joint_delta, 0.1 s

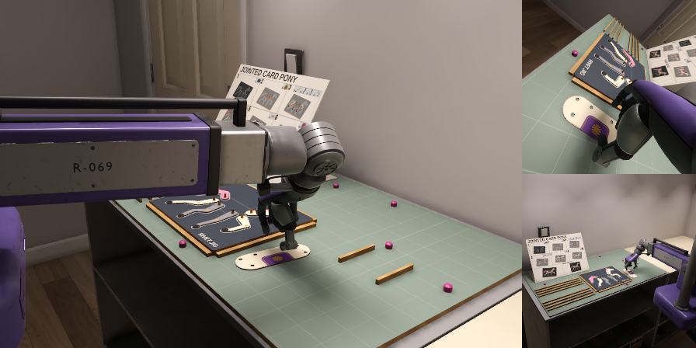R joints 2 85 50 36 -89 -96, 559 87 42, 0 -1 -100, -4 100 -1, 32, tips 16 13 109, 15 83 110, 7 36 87, -8 32 78, -18 32 70. Torso joints 697. Base. Camera 206 -639 452, 39 86 -33, 91 -41 0

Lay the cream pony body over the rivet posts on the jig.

R500501500496497498500t499500499i501500500m500500500r500500500l500500500 B500500500
